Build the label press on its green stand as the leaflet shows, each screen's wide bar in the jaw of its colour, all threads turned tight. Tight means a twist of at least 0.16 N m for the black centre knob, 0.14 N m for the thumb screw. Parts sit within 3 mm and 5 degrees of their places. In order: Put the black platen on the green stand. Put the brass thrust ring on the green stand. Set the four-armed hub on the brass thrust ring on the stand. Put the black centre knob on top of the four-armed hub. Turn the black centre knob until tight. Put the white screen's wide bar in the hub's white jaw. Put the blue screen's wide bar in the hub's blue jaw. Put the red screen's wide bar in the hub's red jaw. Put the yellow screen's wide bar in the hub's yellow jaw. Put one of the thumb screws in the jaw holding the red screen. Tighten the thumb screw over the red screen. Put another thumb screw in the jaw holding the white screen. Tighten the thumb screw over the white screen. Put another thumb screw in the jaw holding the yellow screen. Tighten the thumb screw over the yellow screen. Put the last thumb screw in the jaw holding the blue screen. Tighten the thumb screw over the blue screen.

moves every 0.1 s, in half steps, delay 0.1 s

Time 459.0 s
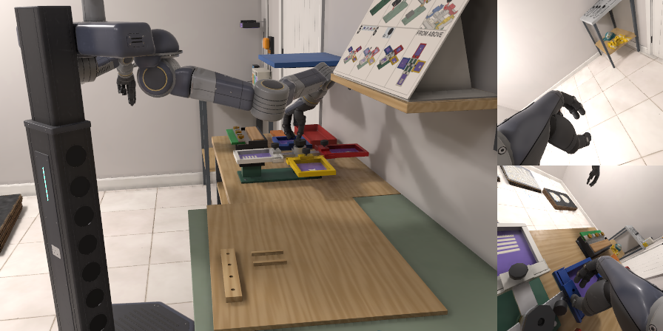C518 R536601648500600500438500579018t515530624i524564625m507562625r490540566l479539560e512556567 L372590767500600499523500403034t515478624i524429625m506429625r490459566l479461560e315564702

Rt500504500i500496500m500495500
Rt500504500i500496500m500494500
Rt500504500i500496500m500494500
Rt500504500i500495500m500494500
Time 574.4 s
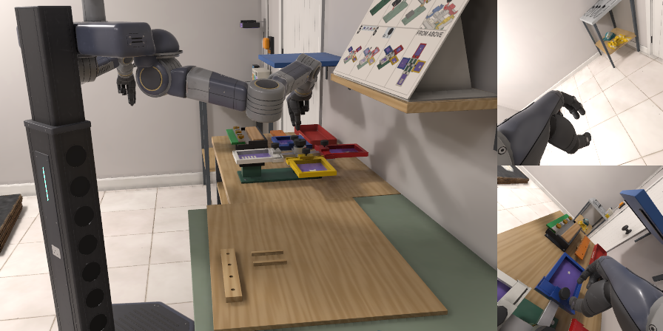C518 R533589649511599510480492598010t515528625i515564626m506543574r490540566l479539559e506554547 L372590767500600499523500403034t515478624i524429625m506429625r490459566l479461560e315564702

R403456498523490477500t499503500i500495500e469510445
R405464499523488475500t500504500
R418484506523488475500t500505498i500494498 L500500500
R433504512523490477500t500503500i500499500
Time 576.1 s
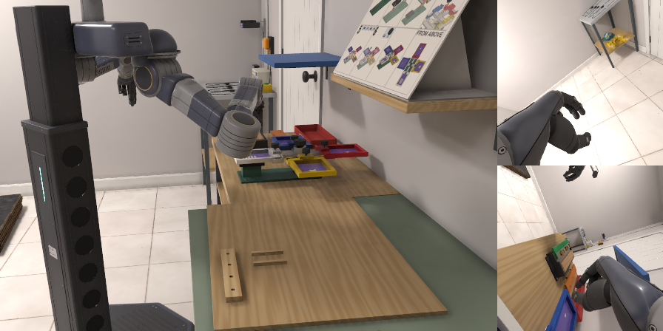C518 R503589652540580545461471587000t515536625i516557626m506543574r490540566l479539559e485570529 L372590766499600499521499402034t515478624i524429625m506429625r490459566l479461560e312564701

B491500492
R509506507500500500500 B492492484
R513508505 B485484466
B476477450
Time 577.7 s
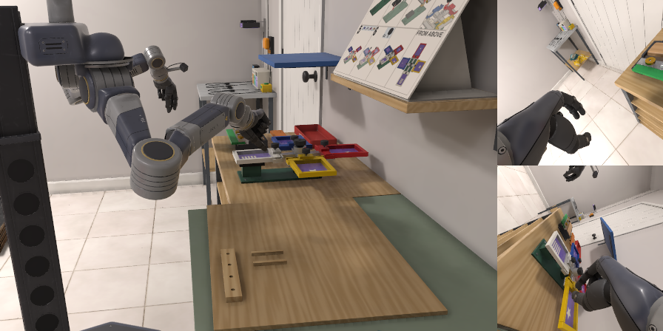C518 R507589579553580530491471595000t515536625i516557626m506543574r490540566l479539559e453570469 L420590729500600499488499401034t515478624i524429625m506429625r490459566l479461560e343564687

hold
hold
hold
hold
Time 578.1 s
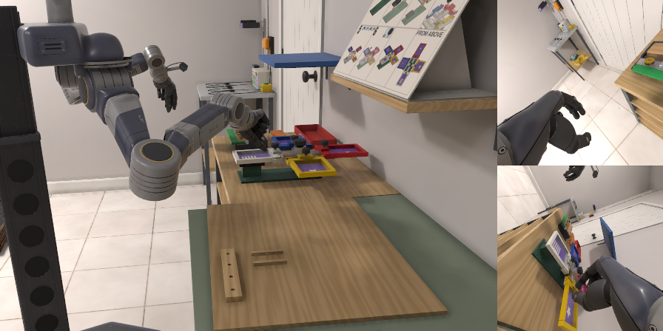C518 R507589578553579530491471595000t515536625i516557626m506543574r490540566l479539559e453570469 L420590728500600500488500401034t515478624i524429625m506429625r490459566l479461560e343564687

R493502507498502500500
R486504516496502498500
R476510533494504497500
R466516549490508497500
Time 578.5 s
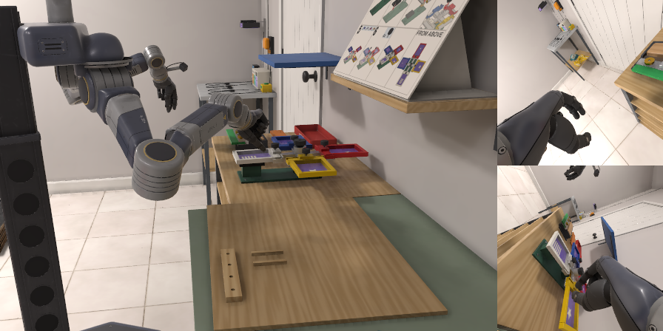C518 R505590581554580527492473596000t515536625i516557626m506543574r490540566l479539559e456572472 L420590728500600500488500401034t515478624i524429625m506429625r490459566l479461560e343564687

R457518564487510495500
R452516572485512494500
R451516575485514494500
R449516575485514494500
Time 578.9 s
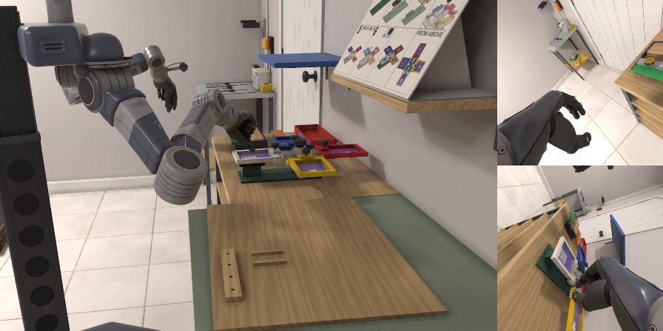C518 R496594595558580515498483599000t515536625i516557626m506543574r490540566l479539559e468581491 L420590728500600500488500401034t515478624i524429625m506429625r490459566l479461560e343564687

R449520577485514492500
R451522577485514492500e547508635
R456522568485512494500e533500623
R460520555487508495500e519498603
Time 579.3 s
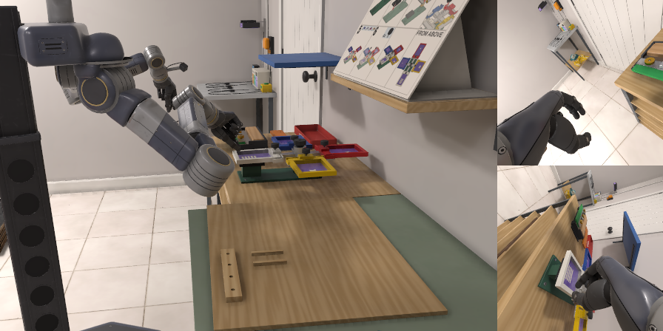C518 R486599611563578499508494599000t515536625i516557626m506543574r490540566l479539559e478584518 L420590728500600500488500401034t515478624i524429625m506429625r490459566l479461560e343564687

R470516538492506497500e506498570
R483510522496504498500e501498542
hold
R496500500
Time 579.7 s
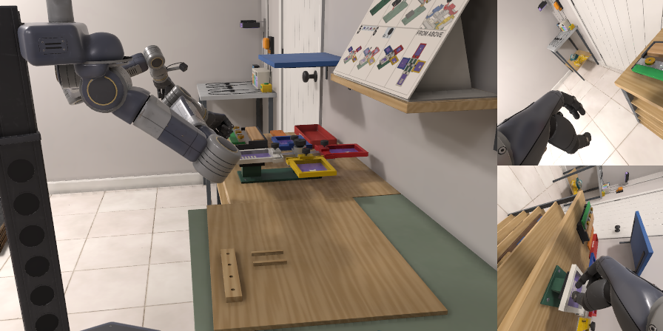C518 R481602618564577492513500599000t515536625i516557626m506543574r490540566l479539559e478584529 L419590729500600500488500401034t515478624i524429625m506429625r490459566l479461560e343564686

hold
hold
R500500498
hold
R500504496
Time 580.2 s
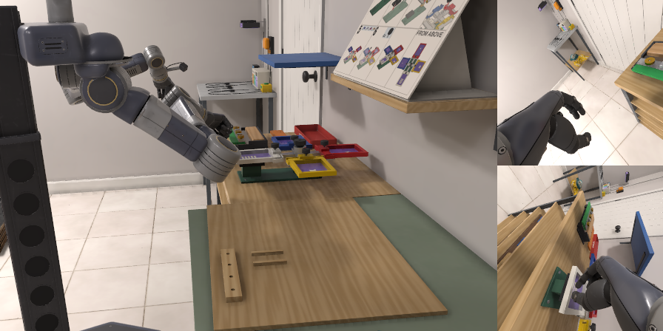C518 R481602618564577492512500599000t515536625i516557626m506543574r490540566l479539559e478584529 L419590728500600500488499401034t515478624i524429625m506429625r490459566l479461560e343564686

R500514496
R502522496
R502524496500502500500
R502522496
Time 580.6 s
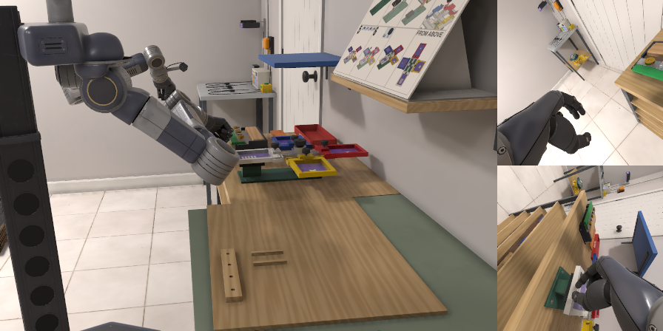C518 R481606618564577492513500599000t515536625i516557626m506543574r490540566l479539559e477585528 L419590728500600500488499401034t515478624i524429625m506429625r490459566l479461560e343564687

R502520498
R504514498
R508506497
R508500497
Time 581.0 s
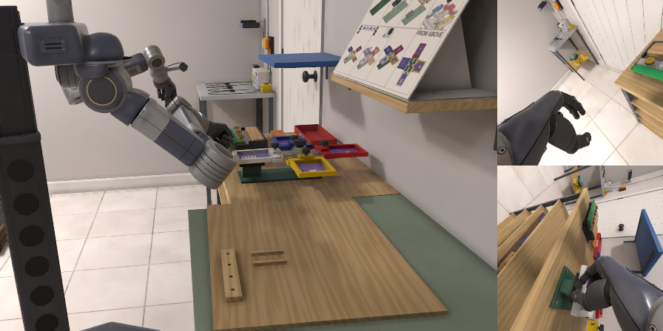C518 R482609618564577492513500599000t515536625i516557626m506543574r490540566l479539559e476587526 L419590728500600500488499401034t515478624i524429625m506429625r490459566l479461560e343564687

R506498497
R506498499500502498500
R506498499
R504498498500500500500
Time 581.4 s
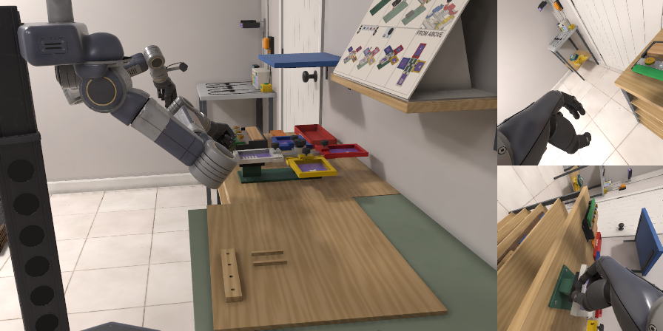C518 R483609618564576491514500599000t515536625i516556625m506543574r490540566l479539559e476586526 L419590728500600500488499401034t515478624i524429625m506429625r490459566l479461560e343564687

R504498498
hold
R500500496i499503501
R494498497
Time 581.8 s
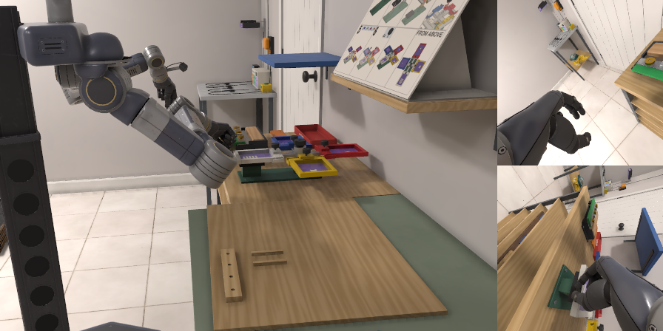C518 R483609618564577491514500599000t515536625i516556625m506543574r490540566l479539559e476586526 L419590728500600500488499401034t515478624i524429625m506429625r490459566l479461560e343564687

R489492495
R487484495
R488478497i500500499
R490472497e512486515
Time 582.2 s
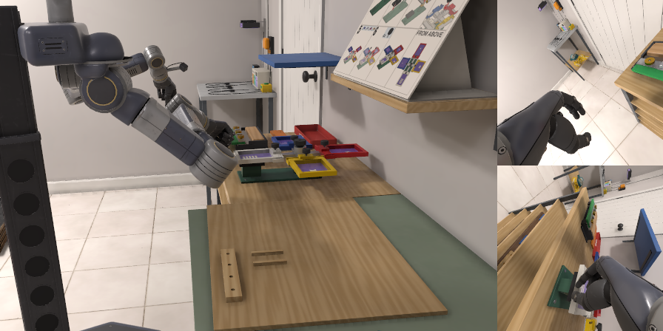C518 R481606618564577491514500599000t515536625i516558626m506543574r490540566l479539559e477586528 L420590728500600500488499401034t515478624i524429625m506429625r490459566l479461560e343564687

R494468499
R498472498
R498486496i500500501
R498496496
